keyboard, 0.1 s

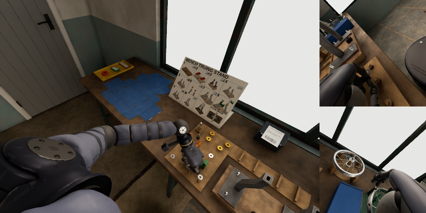R 574 382 -161, 17 98 11, 83 -20 51, 85, tips 15 -3 124, 23 97 125, 6 97 125, -10 40 66, -22 39 59. L 144 693 272, 1 100 0, -64 1 77, 9, tips 18 -30 107, 18 -63 109, 6 -44 66, -10 -41 59, -21 -41 53. Base. Head 34 45. Camera 707, 0 71 70, 100 0 0

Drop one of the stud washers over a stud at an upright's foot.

L> d1 r21 s1 q1 x9
